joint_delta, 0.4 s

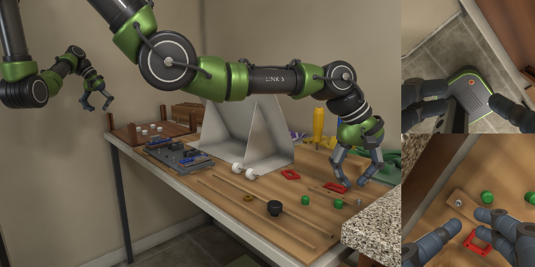R joints 24 31 56 -17 -50 -152, 646 -501 76, 0 2 -100, -70 72 1, 14, tips 0 -16 146, 12 15 147, -12 15 146. L joints 52 -8 121 43 -110 103, 327 422 159, 0 0 -100, 75 -66 0, 40, tips 0 29 129, 12 -28 131, -12 -28 131. Torso joints 739. Base. Camera 44 -775 366, 54 80 -28, 82 -57 -5

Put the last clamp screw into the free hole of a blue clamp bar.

R510526425493556496501t500500500i500500500m500500500 L500500500500500500499t500500500i500500500m500500500 B500500500
